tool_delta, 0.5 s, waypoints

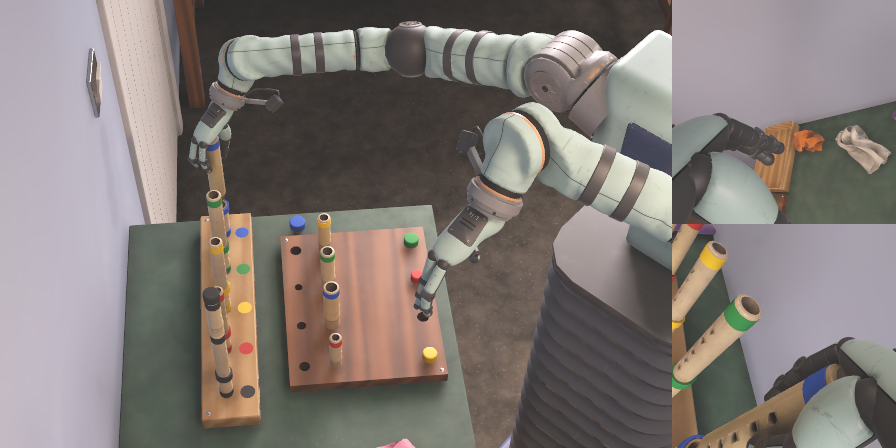R -234 1453 1361, -3 100 -2, -72 -3 -69, 23, tips 13 19 105, 20 55 105, 5 55 106. L 128 1071 803, 0 100 0, 69 0 73, 81, tips 13 10 103, 18 -89 104, 3 -90 105. Base. Camera 1668, -1 77 64, 100 1 0

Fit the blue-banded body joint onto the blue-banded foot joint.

R501500506499501506485t501516496i499493498m500491496 L500500500500500500500 B500500500
